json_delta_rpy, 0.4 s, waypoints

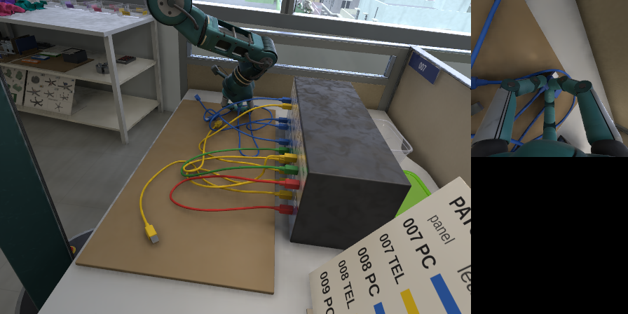R 518 6 33, 42 43 -80, 89 -33 30, 8, tips 0 -15 151, 5 3 147, -13 8 150. Base. Camera -39 -687 442, 52 64 -57, 81 -59 7

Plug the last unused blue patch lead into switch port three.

{"arm": {"position": {"x": 0.6, "y": 1.8, "z": 20.0}, "rotation": {"roll": 0.2, "pitch": -0.1, "yaw": -0.3}, "grip": 0.00, "thumb": {"thumb_x": 0.0, "thumb_y": 3.2, "thumb_z": -1.0}, "index": {"index_x": 4.2, "index_y": 1.8, "index_z": 2.3}, "middle": {"middle_x": 4.3, "middle_y": -3.4, "middle_z": -2.2}}, "base": {"forward": 0.2, "left": 0.0, "turn_left": 0.0}}
